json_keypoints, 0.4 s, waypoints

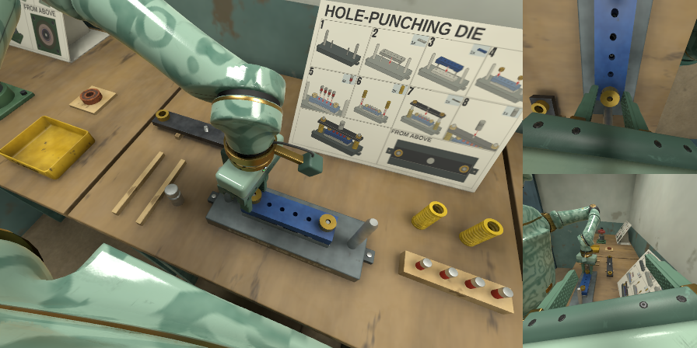R 453 -259 1231, 2 100 -9, 95 1 30, 110. L 336 122 934, 0 0 -100, -99 16 0, 38. Base. Camera 143 27 1331, 51 21 -84, 38 -92 0
{"right": {"points": [450.8, -378.4, 1242.2, 390.8, -259.8, 1211.3, 514.8, -258.2, 1250.5]}, "left": {"points": [336.2, 122.1, 1054.4, 307.0, 126.4, 934.5, 364.5, 116.8, 934.4]}, "base": [0.0, 0.0, 0.000]}

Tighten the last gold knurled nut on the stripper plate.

{"right": {"points": [451.0, -378.5, 1242.0, 391.0, -259.9, 1211.1, 514.9, -258.3, 1250.3]}, "left": {"points": [336.0, 121.1, 1054.5, 313.6, 101.6, 934.6, 358.0, 139.5, 934.3]}}
